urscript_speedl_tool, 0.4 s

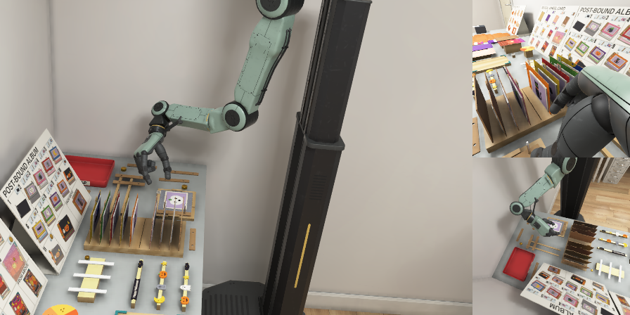R -161 943 1619, 39 78 -48, -70 -8 -71, 40, tips 20 15 149, 20 96 150, 8 52 89, -13 48 79. Base. Camera 1071, 6 46 89, 99 -12 0

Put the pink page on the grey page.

speedl(in_tool([0.028, 0.028, 0.027, -0.37, 0.35, 0.42]), a=5)
rq_move(215)
set_thumb([0.000, 0.031, 0.000])
set_index([0.003, -0.036, 0.000])
set_middle([0.000, 0.000, 0.000])
set_ring([0.000, 0.000, 0.000])
set_base([0.000, 0.000, 0.000])
